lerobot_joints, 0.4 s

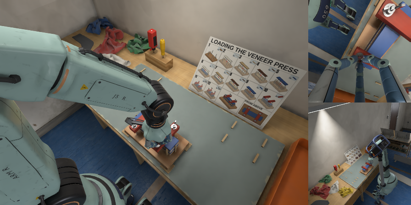R joints 17 -4 136 6 42 -19, 272 -80 166, -1 3 -100, 100 -4 -1, 12, tips 0 -14 147, 12 8 147, -11 7 147. Torso joints 262. Base. Camera 91 -270 741, 43 43 -79, 64 -76 -7
{"j1.pos": 17.3, "j2.pos": -4.3, "j3.pos": 135.8, "j4.pos": 6.1, "j5.pos": 41.7, "j6.pos": -19.2, "grip.pos": 8, "thumb_x.pos": 0.0, "thumb_y.pos": -14.1, "thumb_z.pos": 147.2, "index_x.pos": 12.0, "index_y.pos": 7.7, "index_z.pos": 146.7, "middle_x.pos": -11.1, "middle_y.pos": 7.3, "middle_z.pos": 146.7, "t1.pos": 261.6, "forward.pos": 0.0, "left.pos": 0.0, "turn_left.pos": 0.0}

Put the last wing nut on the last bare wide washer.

{"j1.pos": 17.2, "j2.pos": -3.6, "j3.pos": 136.1, "j4.pos": 6.2, "j5.pos": 40.8, "j6.pos": -19.3, "grip.pos": 0, "thumb_x.pos": 0.0, "thumb_y.pos": -6.2, "thumb_z.pos": 143.5, "index_x.pos": 6.3, "index_y.pos": 0.9, "index_z.pos": 142.5, "middle_x.pos": -6.1, "middle_y.pos": 2.5, "middle_z.pos": 143.5, "t1.pos": 261.5, "forward.pos": -0.1, "left.pos": -0.1, "turn_left.pos": 0.0}
